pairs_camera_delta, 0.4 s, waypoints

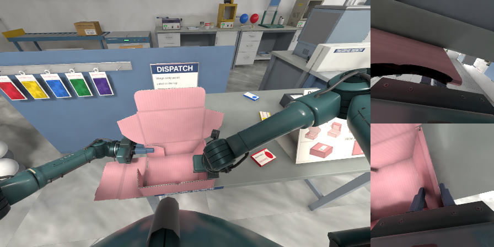R 79 166 514, -1 44 90, 100 -5 3, 37. L -141 104 572, 100 0 7, -5 -64 77, 7. Base. Head -6 42. Camera 1316, 0 -74 -67

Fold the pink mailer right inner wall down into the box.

R: position x=+5 y=+12 z=+10 rotation rx=-0.2 ry=+0.1 rz=+0.2 grip=-28 | L: position x=+1 y=+3 z=+2 rotation rx=+0.0 ry=-0.2 rz=+0.6 grip=-3 | base forward=+0 left=+0 turn_left=+0.0
